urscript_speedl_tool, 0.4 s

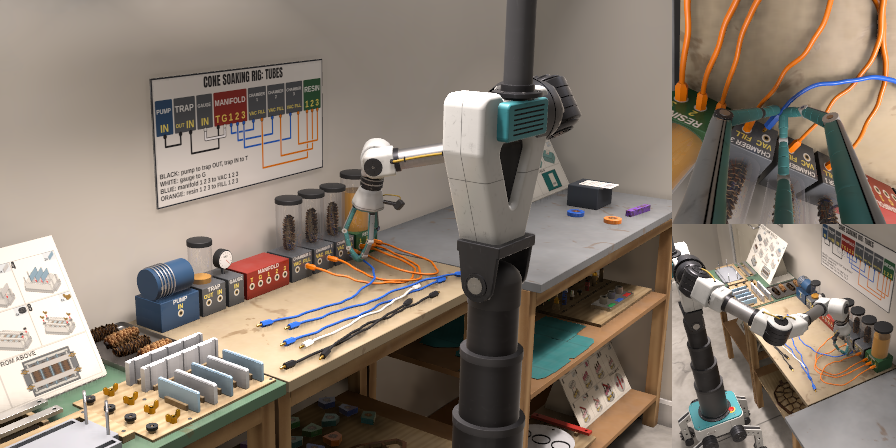R 60 750 2393, -15 98 12, -63 0 -78, 1, tips 0 -14 199, 3 1 200, -4 1 200. Base. Camera 1634, 0 26 96, 100 0 0

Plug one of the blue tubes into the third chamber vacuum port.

speedl(in_tool([-0.007, 0.014, 0.004, 0.00, 0.00, 0.00]), a=5)
rq_move(195)
set_thumb([0.000, 0.007, -0.004])
set_index([-0.009, -0.005, -0.007])
set_middle([0.007, -0.004, -0.006])
set_base([0.000, 0.000, 0.000])
